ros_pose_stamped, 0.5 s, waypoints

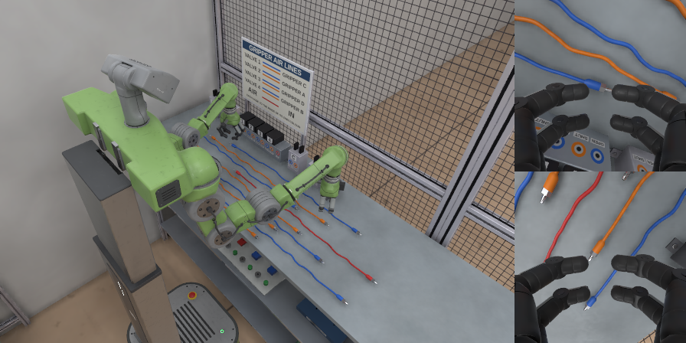R 579 -293 97, 0 0 -100, 81 59 0, 21, tips 18 -19 130, 18 19 131, -18 19 131, -18 -19 131. L 606 331 62, 0 0 -100, -45 89 0, 21, tips 18 18 130, 18 -19 131, -18 -19 131, -18 19 131. Base. Camera -300 -864 1217, 49 54 -68, 75 -67 1
right_pose: {position: {x: 0.5792, y: -0.2926, z: 0.0972}, orientation: {x: -0.452, y: -0.892, z: 0.001, w: 0.002}}
right_gripper: {position: 0.0213}
right_thumb: {thumb_x: 0.0184, thumb_y: -0.0186, thumb_z: 0.1302}
right_index: {index_x: 0.0184, index_y: 0.0188, index_z: 0.1307}
right_middle: {middle_x: -0.0184, middle_y: 0.0188, middle_z: 0.1307}
right_ring: {ring_x: -0.0184, ring_y: -0.0190, ring_z: 0.1305}
left_pose: {position: {x: 0.6056, y: 0.3309, z: 0.0623}, orientation: {x: 0.232, y: -0.973, z: 0.000, w: 0.000}}
left_gripper: {position: 0.0212}
left_thumb: {thumb_x: 0.0184, thumb_y: 0.0183, thumb_z: 0.1301}
left_index: {index_x: 0.0184, index_y: -0.0188, index_z: 0.1306}
left_middle: {middle_x: -0.0184, middle_y: -0.0189, middle_z: 0.1306}
left_ring: {ring_x: -0.0184, ring_y: 0.0189, ring_z: 0.1306}
base: {forward: 0.0000, left: 0.0000, turn_left: 0.000}

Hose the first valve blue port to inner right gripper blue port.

right_pose: {position: {x: 0.6108, y: -0.3457, z: 0.0972}, orientation: {x: -0.599, y: -0.801, z: -0.002, w: 0.002}}
right_gripper: {position: 0.0214}
right_thumb: {thumb_x: 0.0184, thumb_y: -0.0183, thumb_z: 0.1295}
right_index: {index_x: 0.0184, index_y: 0.0193, index_z: 0.1308}
right_middle: {middle_x: -0.0184, middle_y: 0.0193, middle_z: 0.1308}
right_ring: {ring_x: -0.0184, ring_y: -0.0192, ring_z: 0.1306}
left_pose: {position: {x: 0.6097, y: 0.3160, z: 0.0821}, orientation: {x: 0.512, y: -0.859, z: -0.002, w: 0.001}}
left_thumb: {thumb_x: 0.0184, thumb_y: 0.0184, thumb_z: 0.1302}
left_index: {index_x: 0.0184, index_y: -0.0191, index_z: 0.1308}
left_middle: {middle_x: -0.0184, middle_y: -0.0191, middle_z: 0.1308}
left_ring: {ring_x: -0.0184, ring_y: 0.0191, ring_z: 0.1308}
base: {forward: 0.0000, left: 0.0001, turn_left: 0.000}
